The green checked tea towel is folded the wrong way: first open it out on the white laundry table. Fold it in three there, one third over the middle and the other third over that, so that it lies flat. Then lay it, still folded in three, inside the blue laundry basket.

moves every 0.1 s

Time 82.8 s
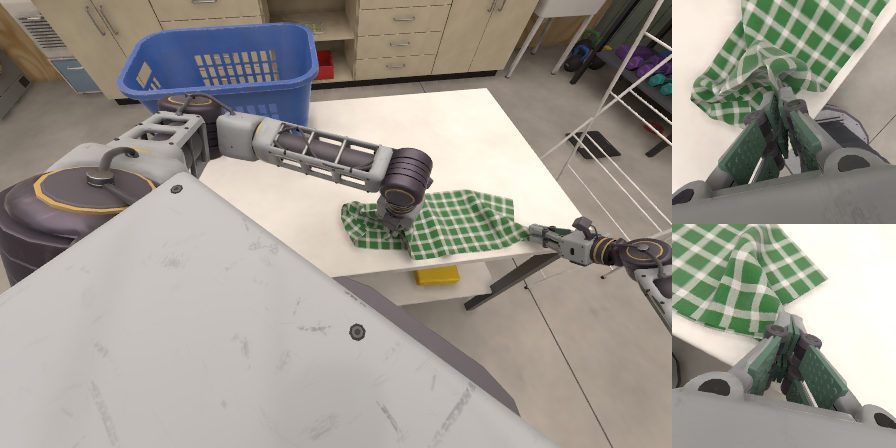C558 R642664347471567568592500539000e625597216 L536640337514597522585500448003e431583352

R499503499
R499498499
hold
hold
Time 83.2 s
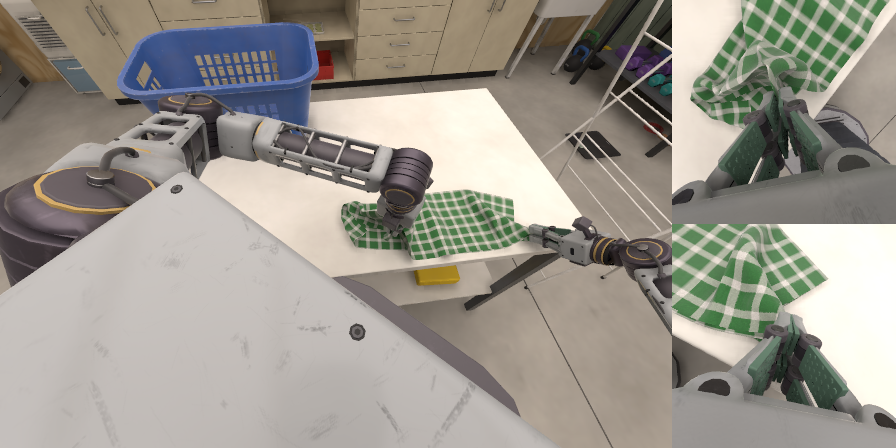C558 R642664347471567568592500539000e625597216 L536640337514597522585500448003e431583352

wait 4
R499499499
R499500499
R499501499
hold
hold
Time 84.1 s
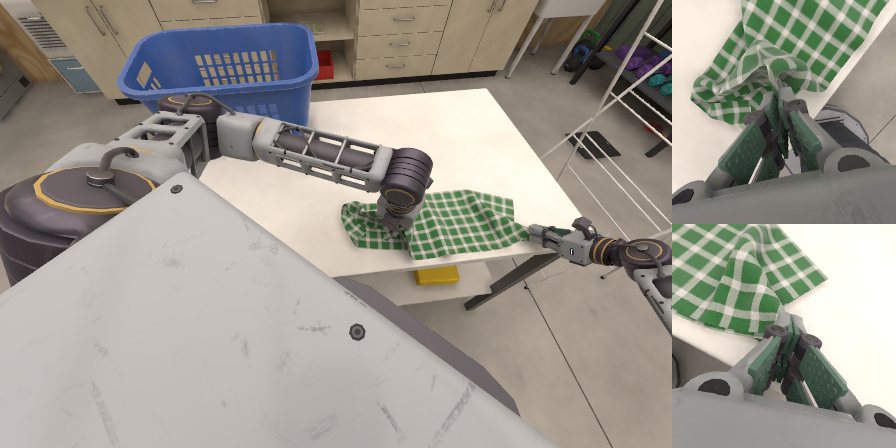C558 R642664347471567568592500539000e625597216 L536640337514597522585500448003e431583352

L490496502499500500500
L479493504498501500500
L469491506498501499500
L466490507498501499500
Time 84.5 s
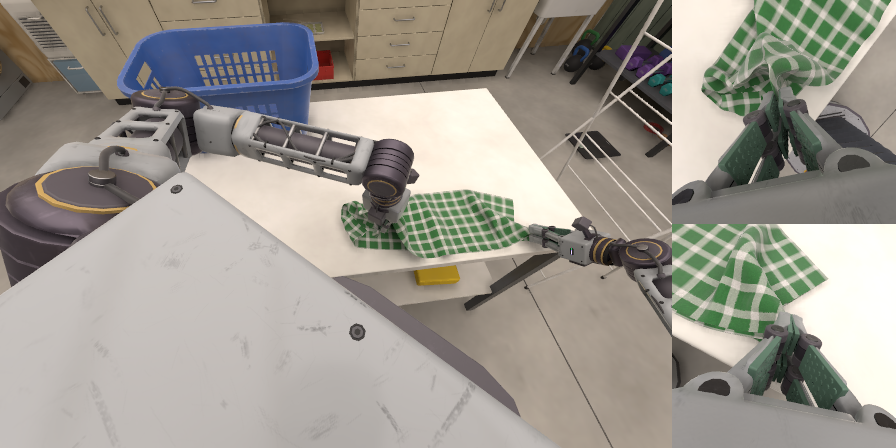C558 R642664347471567568592500539000e625597216 L527638339515597519585498447003e422579350

L465489507497501500500
R499500499 L465489507497501500500
L465489507497501500500
L464489507497501500500
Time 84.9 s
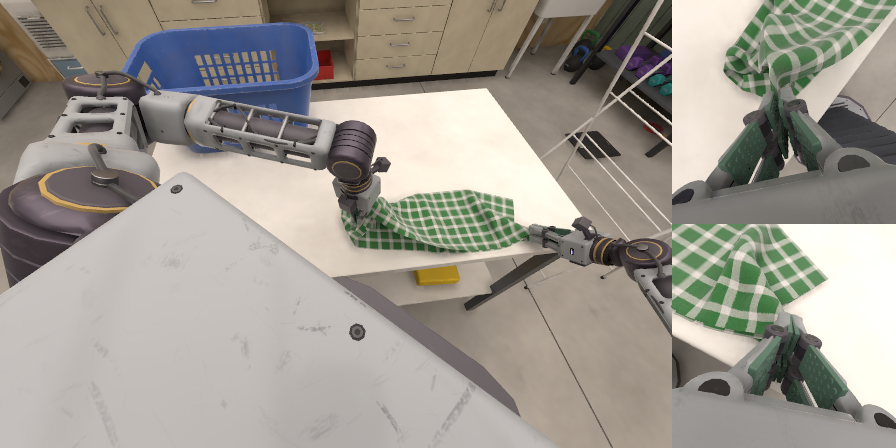C558 R642664347471567568592500539000e625597216 L512633342515598515584495446003e405570345

L465489507497501500500
L465489507497501500500
L465489507497501500500
L465489507497501500500
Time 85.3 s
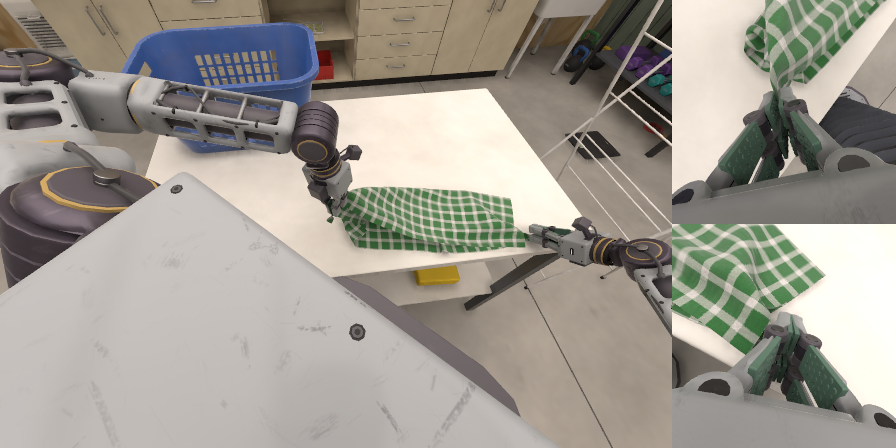C558 R642664347471567568592500539000e625597216 L497629345516598511583493445003e390558336

L465489507497501500500
L467490507497501500500
L472491505497500500500
L479493503498500500500
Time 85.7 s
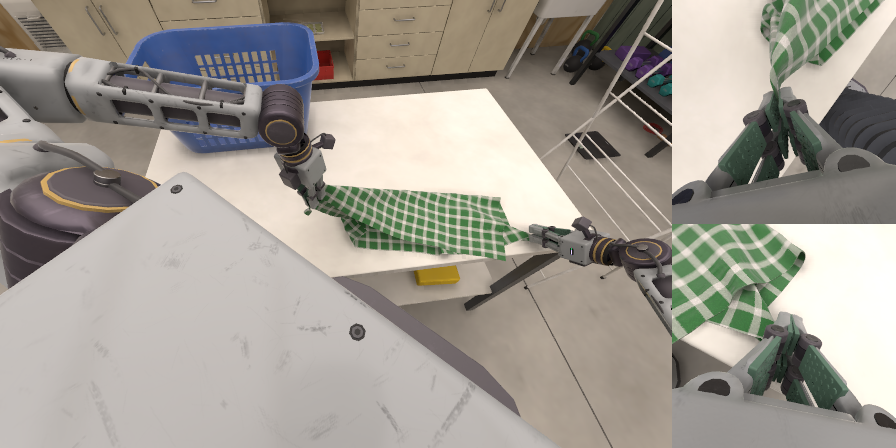C558 R642664347471567568592500539000e625597216 L485626347517598507583490444003e380546324

R500501498 L489496502
L496498500
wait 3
R499500499
hold
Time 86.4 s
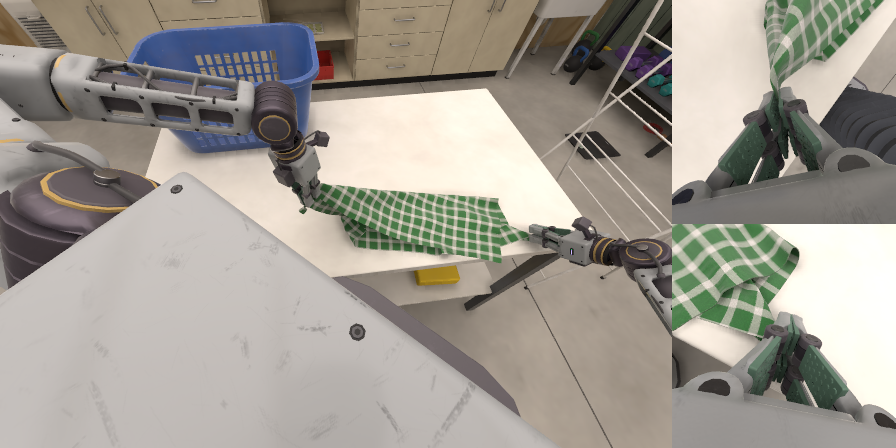C558 R642664347471567568592500539000e625597216 L483625348516598506582490444003e378543322

L501498498
hold
hold
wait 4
R500488495
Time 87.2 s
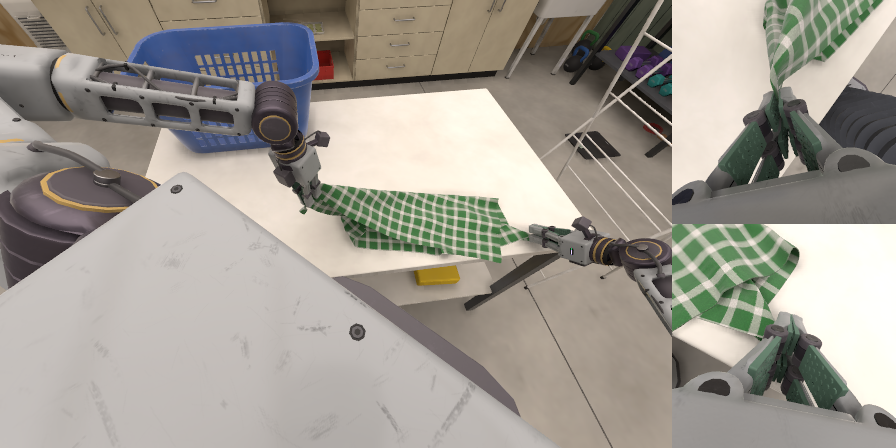C558 R642664347471567568592500539000e625597216 L483625348516598506582490444003e378543322

R499477491499500500510
R491470489497502499509
R479474488495503498518
R467483489493505498500
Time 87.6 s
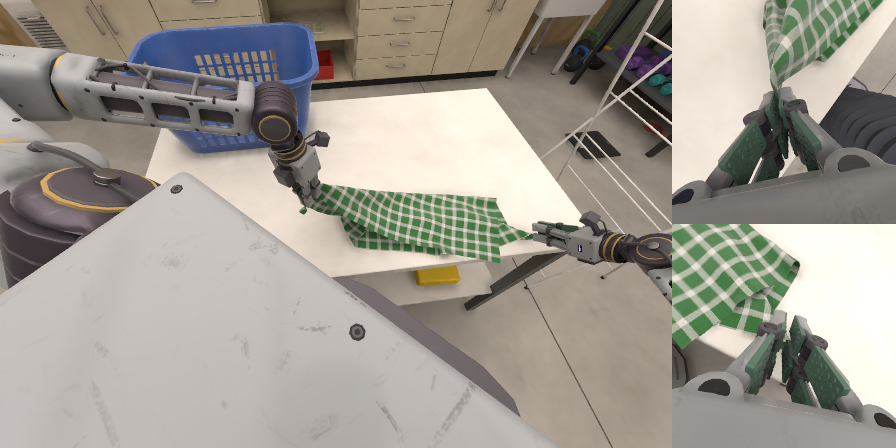C558 R638655343474570566593500537008e630591209 L483625348516598506582490444003e378543322

R460494491491506498522 L499499499
R457499493490506498500
R458499493489506497511
R457499492489507497500
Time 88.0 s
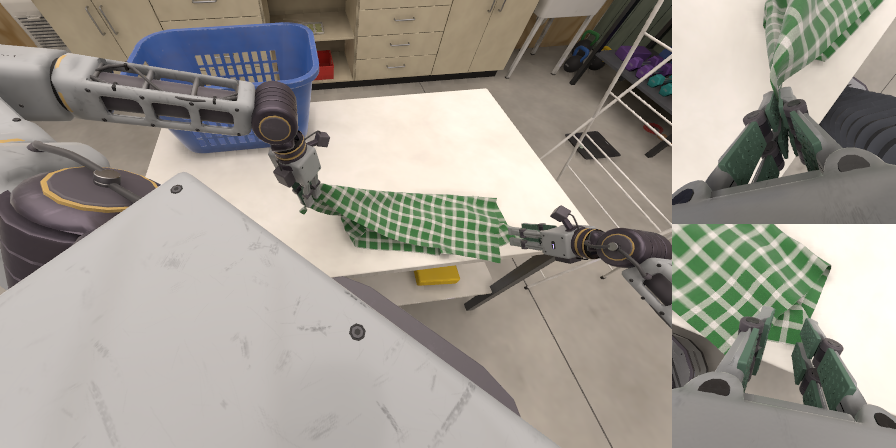C558 R622654339482580558596501529038e633587207 L483625348516598506582490444003e378543322

R459499492491507497508
R466500493493506498500
R477499495494504498500
R487498497
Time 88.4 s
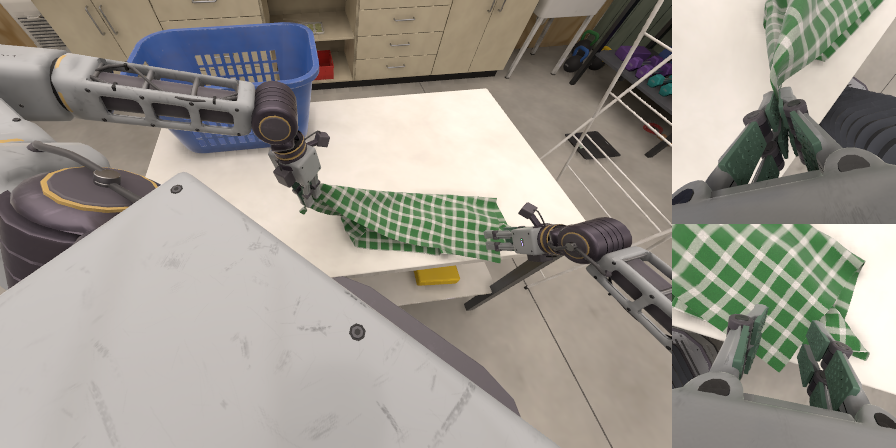C558 R609655337490586551598500521046e633587211 L483625348516598506582490444003e379543322

R495498498499501500500
hold
hold
hold
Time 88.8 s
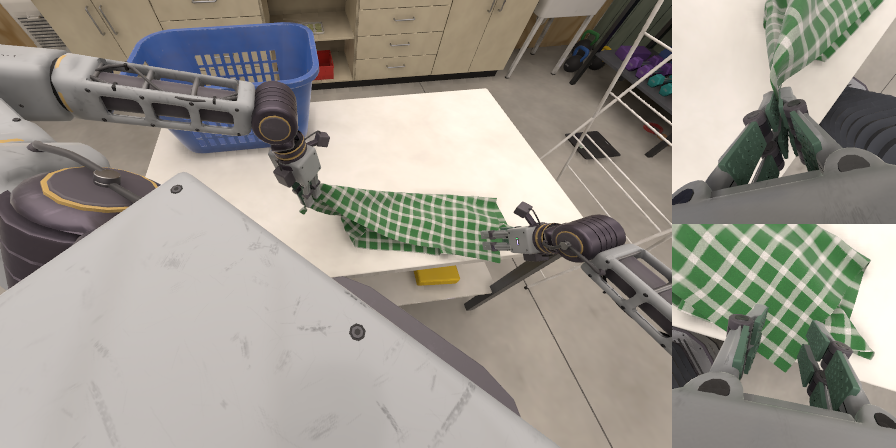C558 R606655337491587549598500519046e632587211 L483625348516598506582490444003e378543322

hold
R501499499
hold
hold
R500499499
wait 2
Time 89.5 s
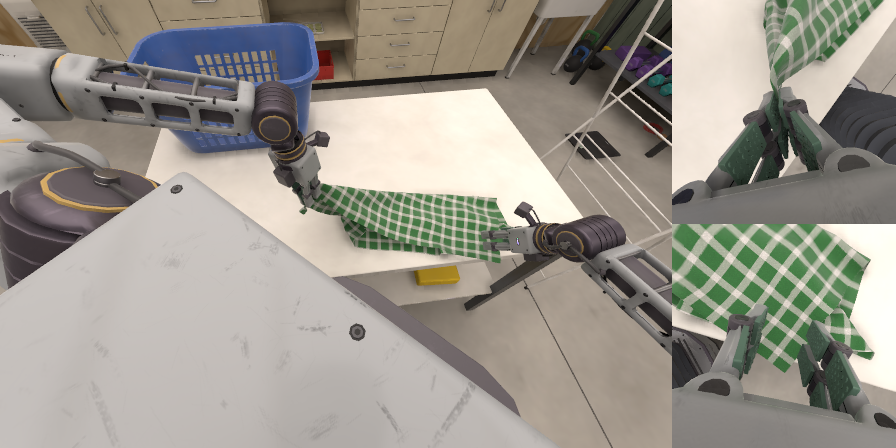C558 R607655337491587549598500519046e632587211 L483625348516598506582490444003e378543322

R499508499
R499517500
R499521500
R500517500
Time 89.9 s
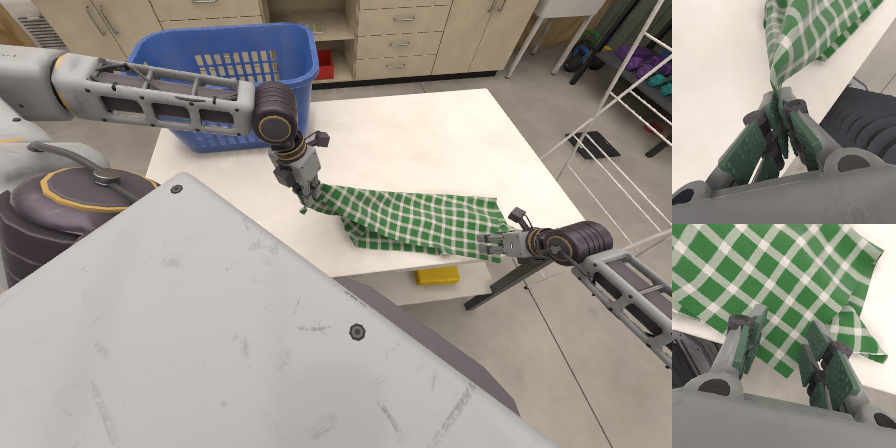C558 R606662337490587549598500519046e631589212 L483625348516598506582490444003e378543322

R499510499
R500503499
hold
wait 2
R500500499
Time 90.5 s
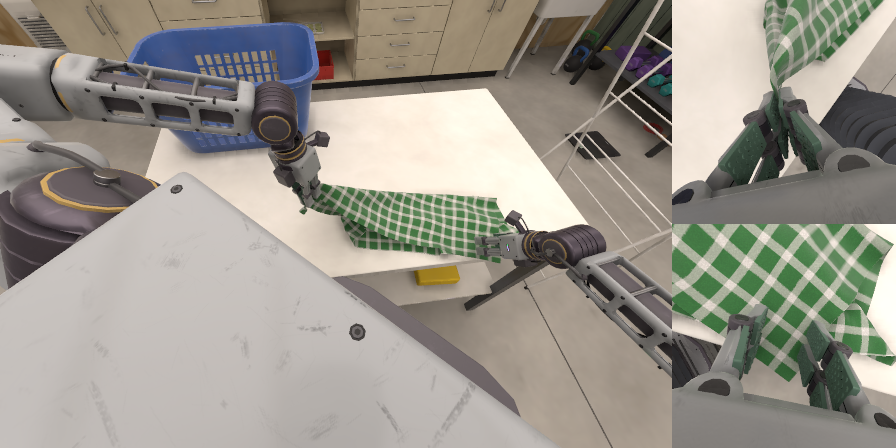C558 R606664337491587549598500519046e630590212 L483625348516598506582490444003e378543322

R500502499
R500504499
R500504498
R500504498
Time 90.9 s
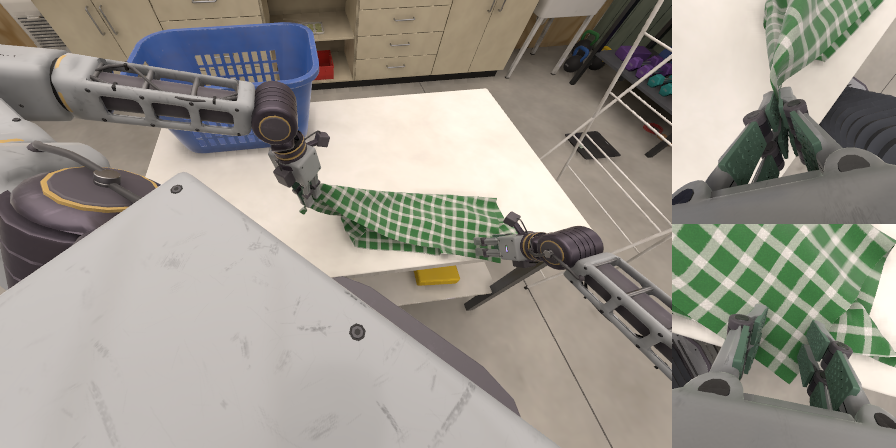C558 R606665338491587549598500519046e630591213 L483625348516598506582490444003e379543322

R500498499
hold
R500499499
hold
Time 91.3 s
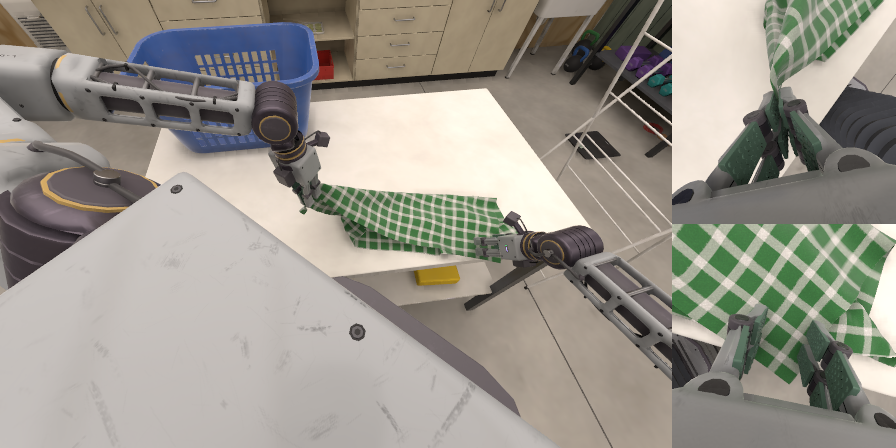C558 R606665338491587549598500519046e630591213 L483625348516598506582490444003e378543322

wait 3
R500500498
R500501498
R500502498
R500502498500499501490
R499502499500499501490
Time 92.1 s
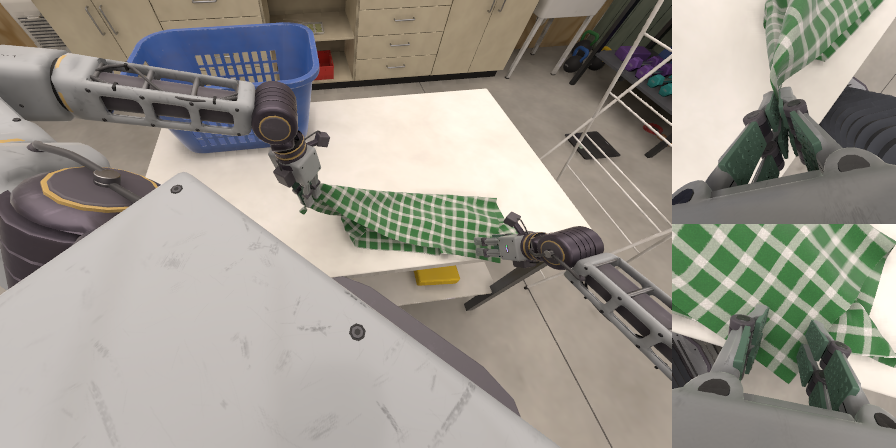C558 R607665338490587549598500520039e630591213 L483625348516598506582490444003e379543322

R499503499500500500490
R499503499500500500490
R499502500500500501490
R498502499500500501490
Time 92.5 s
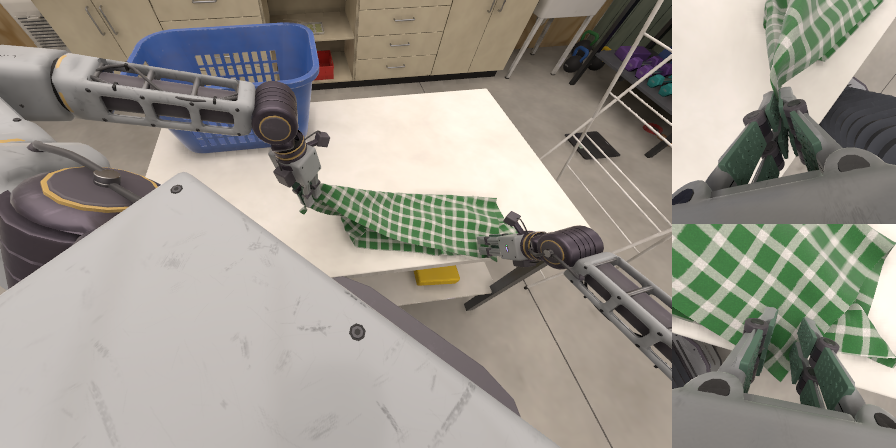C558 R607665338491587549598499520024e630591213 L483625348516598506582490444003e379544322

R498502498500500501490
R499502497500500501491
R500502497500500501492
hold
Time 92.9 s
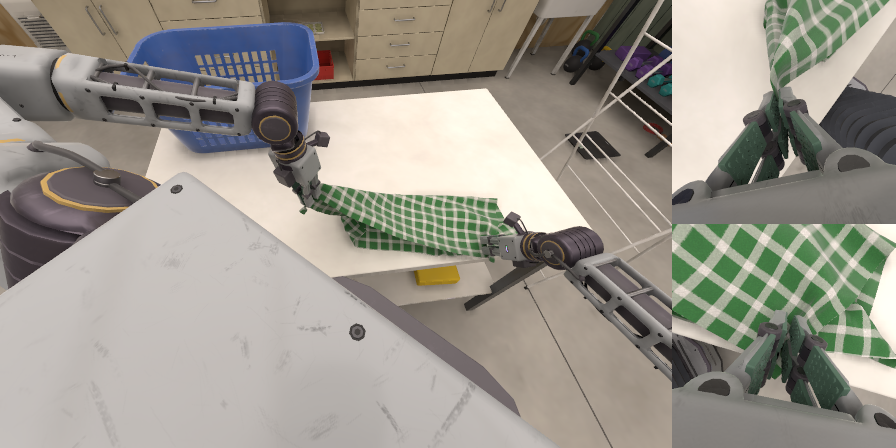C558 R606665338490586549598500520007e630591213 L483625348516598506582490444003e379543322

R500501497500500500495
hold
R499501498
hold
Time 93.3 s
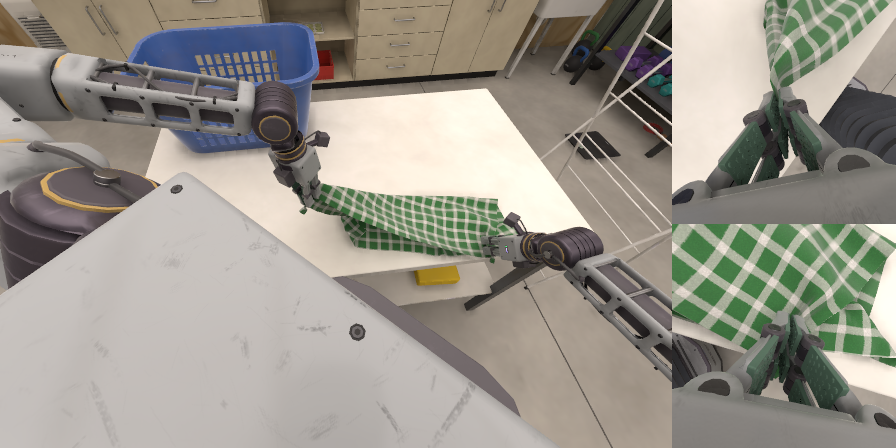C558 R606665338490586549598500520002e630591212 L483625348516598506582490444003e379543322

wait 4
R500501498
hold
hold
hold
R500499499 L500498499
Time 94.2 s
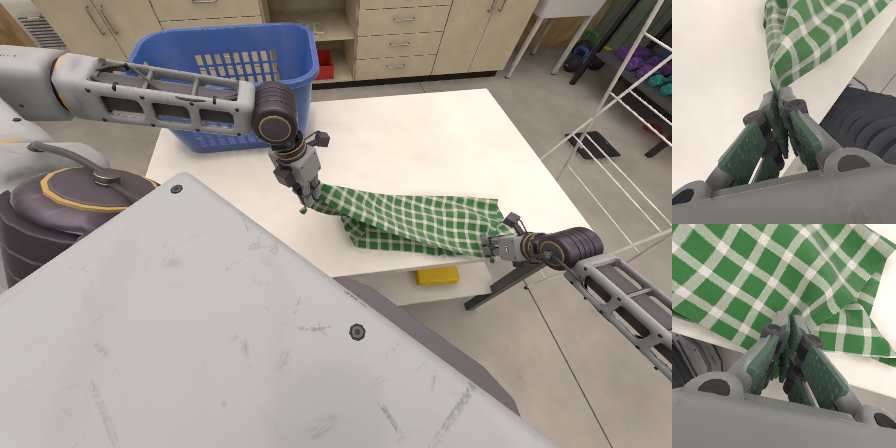C558 R606665338490586549598500520002e630591213 L483625348516598506582490444003e379543322

R499490504501499500500 L498494501501500500500
R499478510503498499500 L495489504502500500500
R499462516506497498500 L493484506503500500500
R498453519507496497500 L491480508503500500500
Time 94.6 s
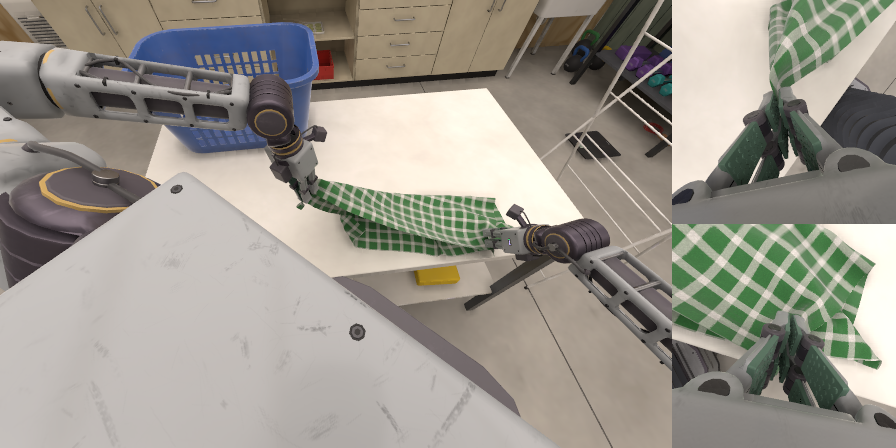C558 R606658341490585553597498522002e631589213 L481622349516598508582491444003e377541319

R498448522507496497500 L490478509503500501500
R498448523508496497500 L490478509503499501500
R497450524508496497500 L490477511504499500500
R496450525508496498500 L489476512504500500500
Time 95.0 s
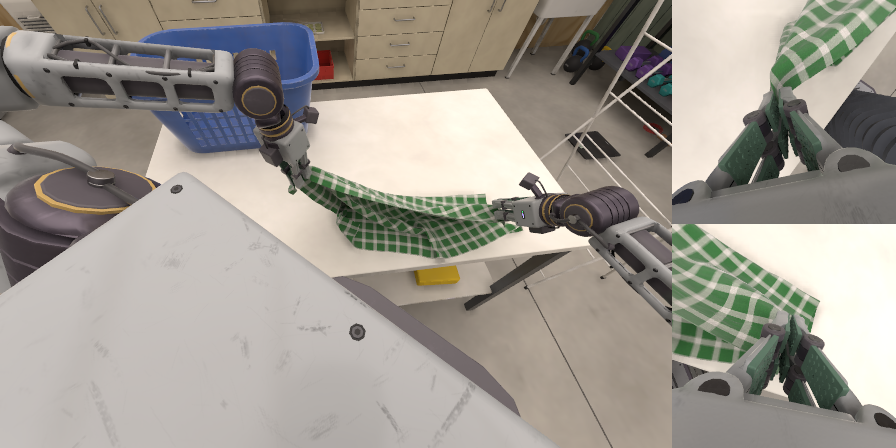C558 R605637351490579561596491527002e632584217 L477613354516598513583494444003e375538314

R494451526509496498500 L488475515504500501500
R494452528510497498500e499488518 L488473517504500501500
R491455531510497498500 L487471519504500501500
R490456532511498498500 L486470522504500500500
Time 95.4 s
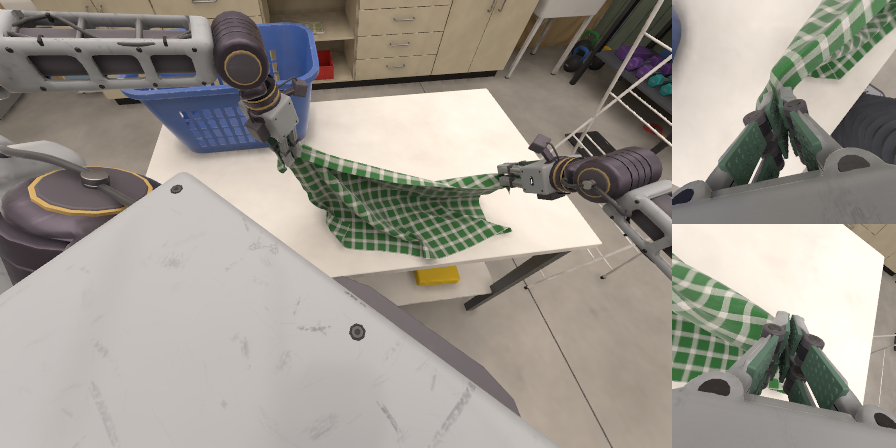C558 R602618363489571570594485530002e632580225 L472603361515597518583498444003e372535309

R487457534511498499500 L485469525504500500500
R487458534511498499500 L486469525503500501500e499503500
R487459535512498499500 L486468525503500501500e499506502
R487459535512499499500 L486468526504500501500
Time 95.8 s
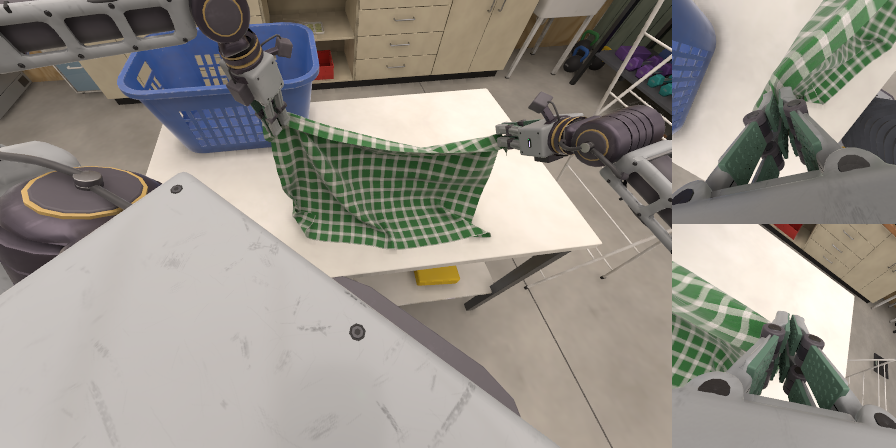C558 R597603376488561578593480531002e628577235 L467592371514596522583501444003e371535306

R486459536512499499500 L485467526504500501500
R486460536512499499500 L485468527504500501500
R486462537512499500500 L484469528504500501500
R485464539512499500500 L484471529505500501500
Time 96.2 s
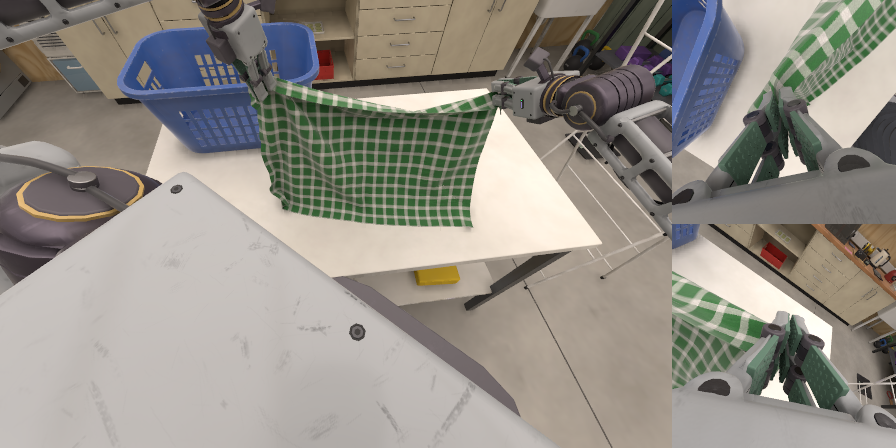C558 R590585394486546588592474528002e622575246 L459577384513595528583505444003e372536307

R484466541513500500500 L483472531505500500500
R484469542513500500500 L482474533505500500500
R483472543513500500500 L482475534504499501500
R484474543513500500500 L483477533504499501500
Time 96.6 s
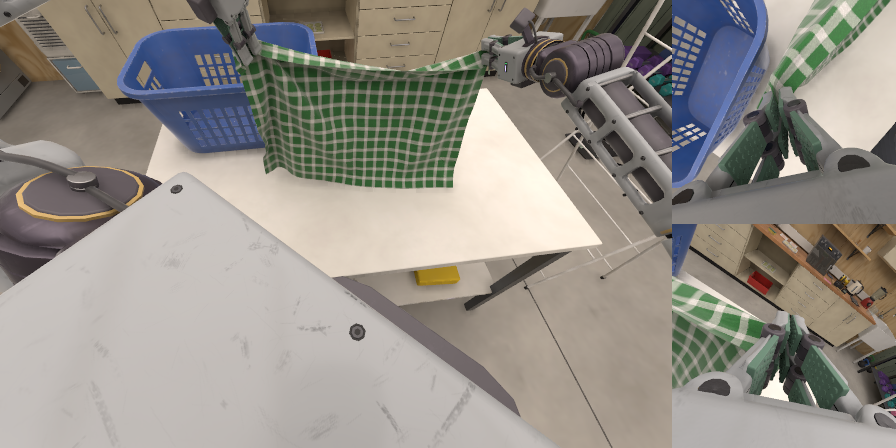C558 R582572412485530594592469525002e610571259 L452567398513594533583509444003e373537311

R485478539512500500500 L484480531504500501500
R487480535511500500500 L485482528504500501500
R488482530509501500500 L487483523504499501500
R491486523507501500500 L490486517504499500500
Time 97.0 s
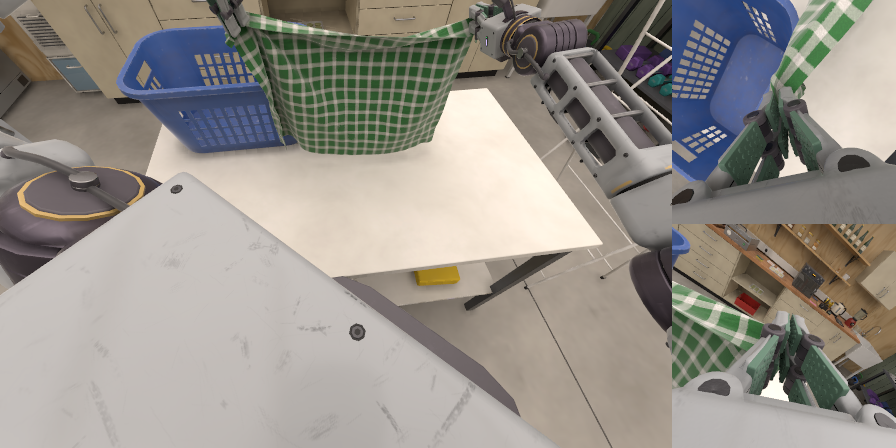C558 R576564428484516597592467520002e596566271 L445560410511592537583512445003e376539316

R494490515506501500500 L493490512503500500500
R498494505
hold
L501497497
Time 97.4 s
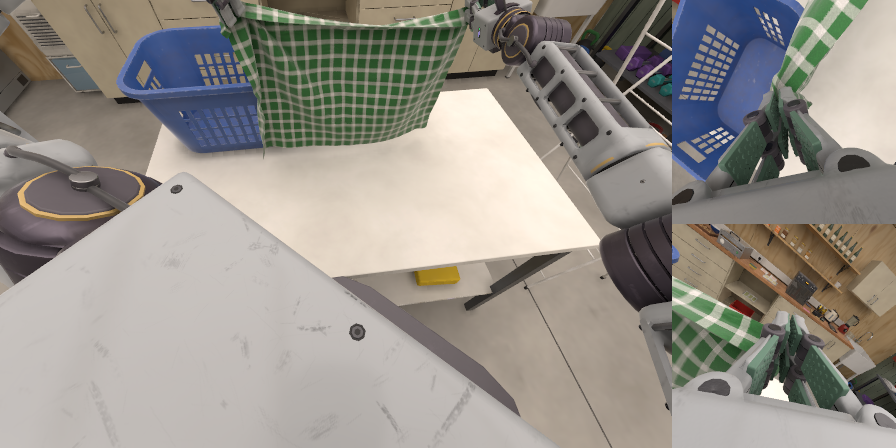C558 R575561433485511598592466518002e589563275 L443558414512591539583513445003e377539317

hold
R499498495
hold
hold
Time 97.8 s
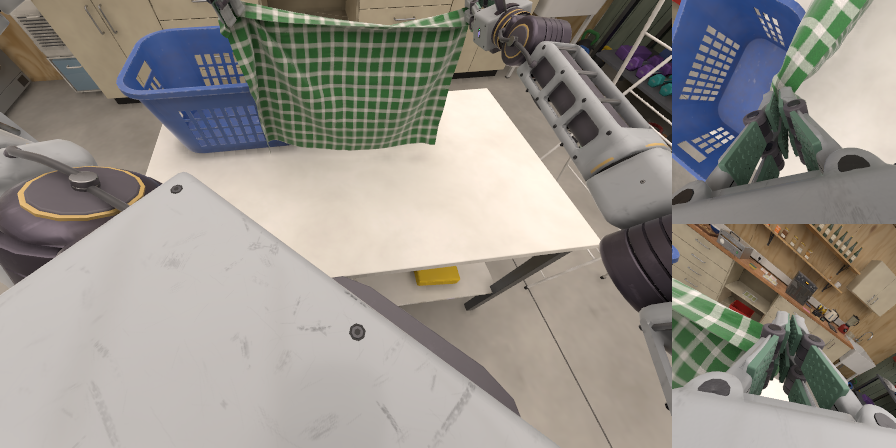C558 R575562433485511598592466518002e588563275 L443558414511591539583513445003e377539317

hold
L500497498
hold
hold
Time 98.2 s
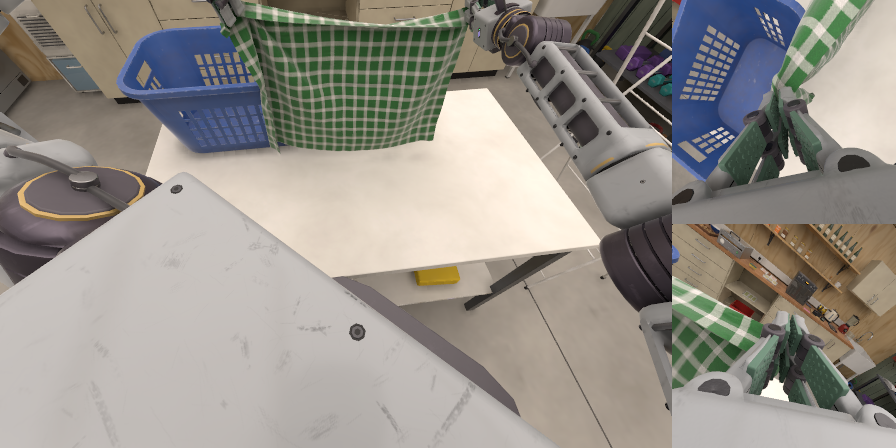C558 R575562433485511598592466518002e589563275 L443558414511591539583513446003e377539317

hold
L499498498501503502500
L499498498501507504500
L498499497501511506500
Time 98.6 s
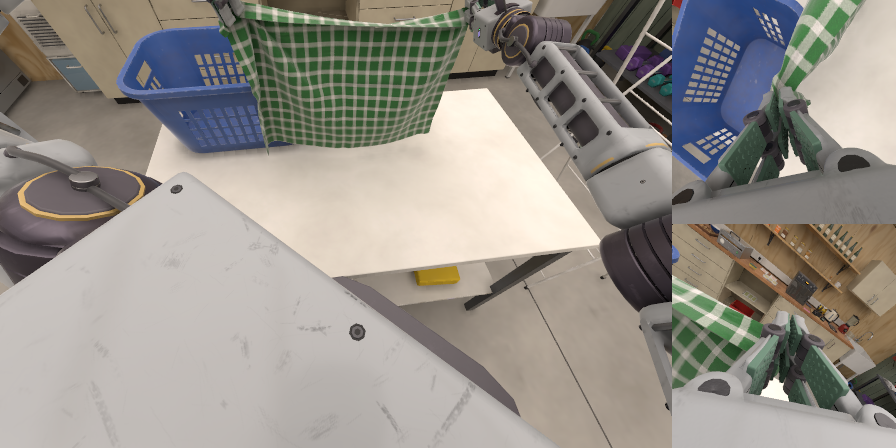C558 R575562433485511598592466518002e589563275 L443558414511591539580516442003e377539317

L498499497502514508500
L497499497502517509500
L497498497502519510500
L497498497502519510500
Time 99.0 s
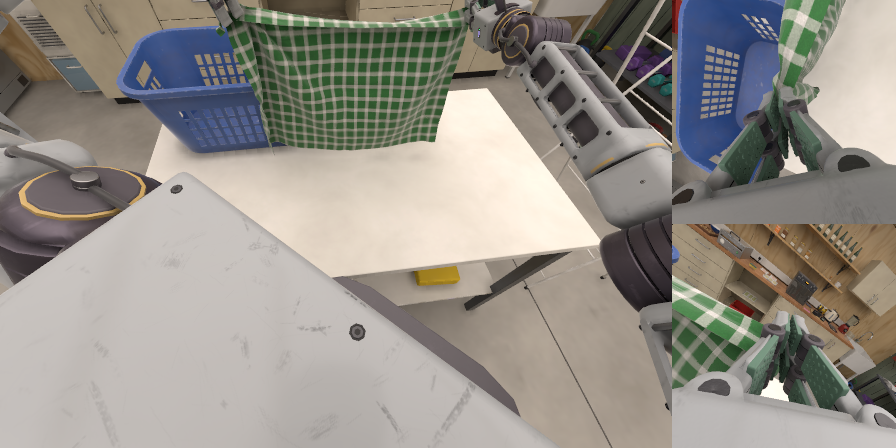C558 R575562433485511598592466518002e589563275 L442558413509592539562526426003e377539317

L497498497502519510500
L497499497501519510500
L497499497501519510500e503506506
L497499497501519510500
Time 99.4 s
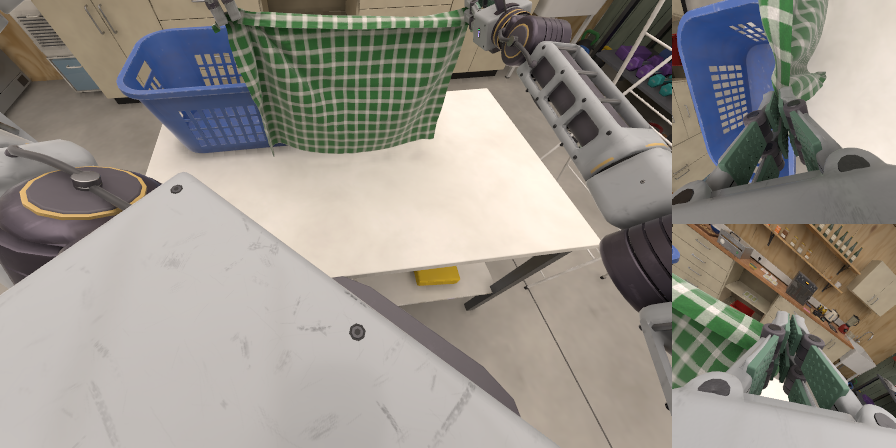C558 R575562433485511598592466518002e589563275 L441558413506592539535534413003e377539317

L497498497501519510500
L497499497501519511500
L497499497501519510500
L498499497500517509500
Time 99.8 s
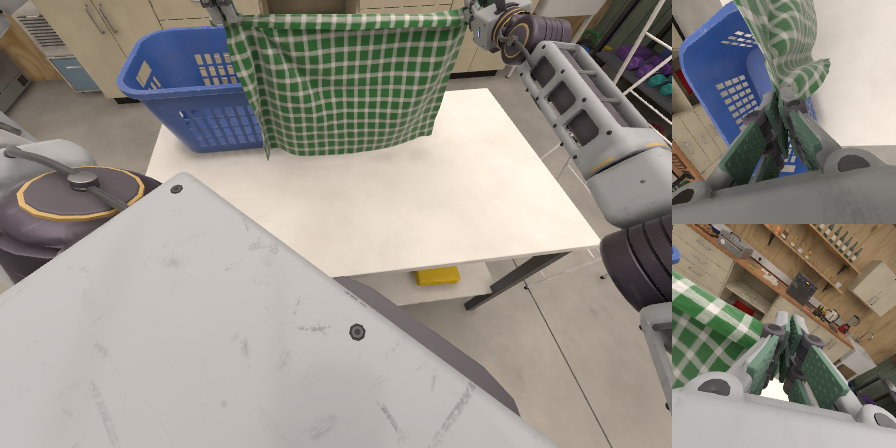C558 R575561433485511598592466518002e589563275 L440558412503592539504538408003e377540317

L497498498500514508500
L498498498500510506500
L498498498500506504500
hold
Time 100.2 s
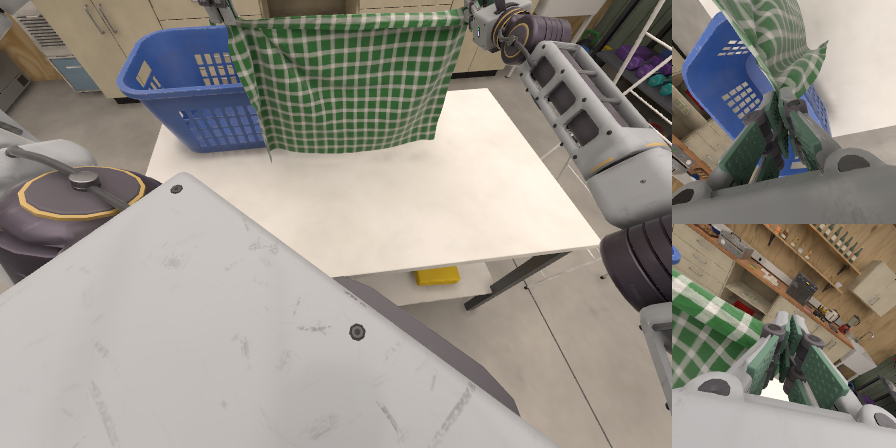C558 R574561433485511598592466518002e589563275 L439559412502592538487538408003e377540317

hold
L499497498501500500500
hold
hold
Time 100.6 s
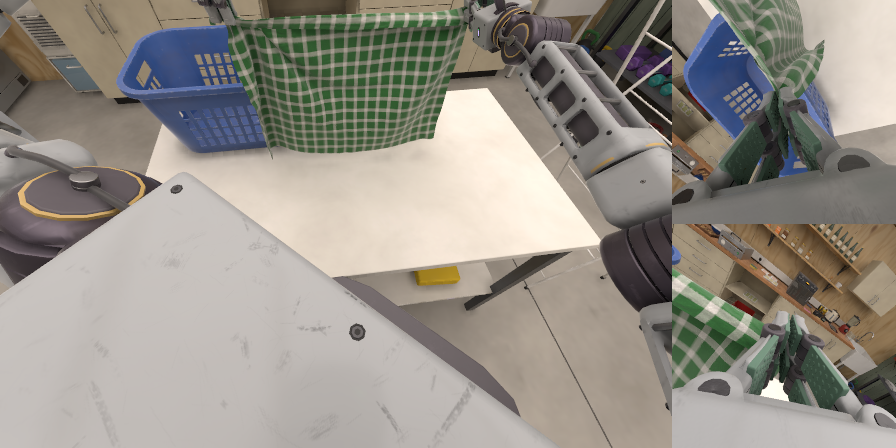C558 R574561433484511598592466518002e589563275 L439559412502592539484538409003e377539317

hold
R506504493500501499500 L506506498499499502500
R511509491 L513514498499498504500
R515514489 L518518498499498505500
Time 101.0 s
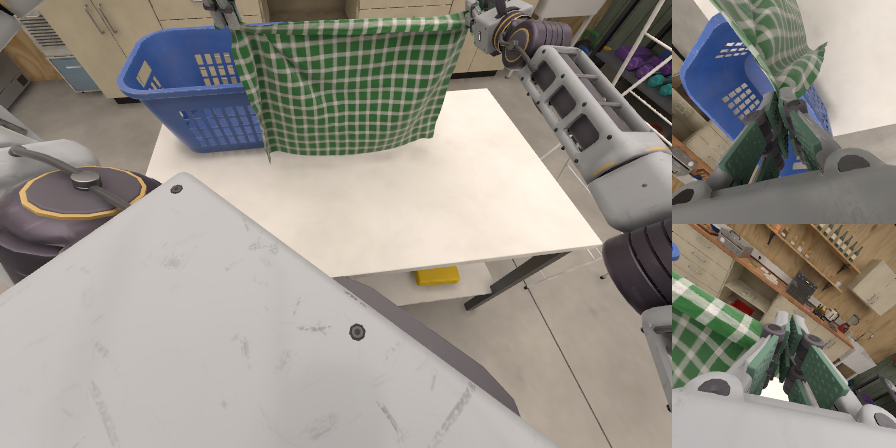C558 R577563432485511598592466518002e590564274 L442562413499593537484537408003e379541320

R515514488500500499500 L518518497499498505500
R515515486499500498500 L519519493499498504500
R515515484498500498500 L518519490499499504500
R513513484498501499500 L515515488499499504500
